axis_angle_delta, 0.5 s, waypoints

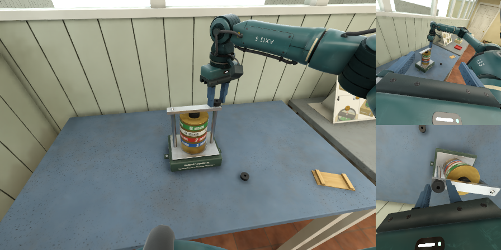R 566 -171 257, 0 -1 -100, -38 92 -1, 38. L 239 271 491, 50 -85 -16, -86 -50 -3, 110. Base. Head -8 40. Camera 113 -12 547, 76 -11 -64, -14 -99 0

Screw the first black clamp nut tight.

right position: 0.0 0.0 0.0; rotation: -0.06 0.21 0.98 0.8; gripper: 1.5
left position: 0.0 0.0 0.0
base: 0.0 0.0 0.0
